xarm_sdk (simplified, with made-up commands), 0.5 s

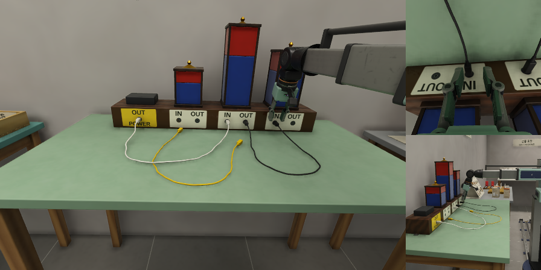R 116 -765 77, -1 -29 -96, 100 -4 0, 34. Camera 430 -9 310, -3 -92 -39, -100 2 3
arm.set_servo_cartesian([116.1, -765.0, 77.0, -180.0, 17.0, 87.7])
arm.set_gripper_position(300)

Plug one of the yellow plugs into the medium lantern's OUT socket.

arm.set_servo_cartesian([218.2, -693.8, 90.6, -179.9, 17.0, 70.5])
